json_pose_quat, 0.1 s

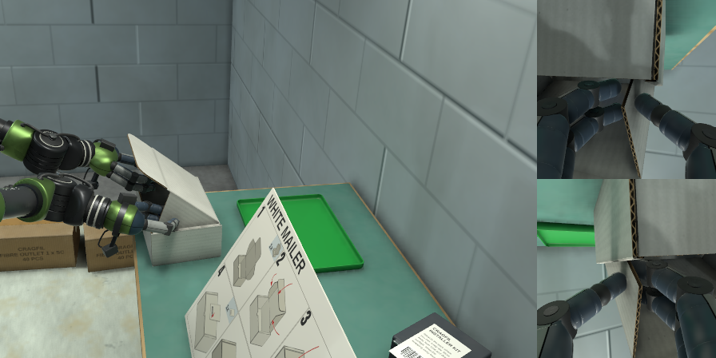R 446 -48 920, 88 24 -40, -28 96 -3, 0, tips 0 -7 142, 12 8 147, -12 6 145. L 455 135 920, 84 -36 -42, 40 91 3, 9, tips 0 16 144, 12 -13 147, -12 -8 145. Base. Camera 155 -1060 1585, 39 79 -47, 91 -42 6
{"right": {"position": [0.446, -0.048, 0.920], "rotation": [0.543, -0.124, 0.828, 0.064], "gripper": 0.000, "thumb": [0.000, -0.007, 0.142], "index": [0.012, 0.008, 0.147], "middle": [-0.012, 0.006, 0.145]}, "left": {"position": [0.455, 0.135, 0.920], "rotation": [0.532, 0.182, 0.821, -0.099], "gripper": 0.009, "thumb": [0.000, 0.016, 0.144], "index": [0.012, -0.013, 0.147], "middle": [-0.012, -0.008, 0.145]}, "base": [0.000, 0.000, 0.000]}

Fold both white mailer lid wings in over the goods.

{"right": {"position": [0.446, -0.047, 0.917], "rotation": [0.537, -0.127, 0.832, 0.063], "thumb": [0.000, 0.006, 0.136], "index": [0.012, -0.019, 0.130], "middle": [-0.012, 0.000, 0.142]}, "left": {"position": [0.435, 0.149, 0.928], "rotation": [0.532, 0.185, 0.820, -0.101], "gripper": 0.055, "thumb": [0.000, 0.046, 0.144], "index": [0.012, -0.034, 0.147], "middle": [-0.012, -0.034, 0.147]}}
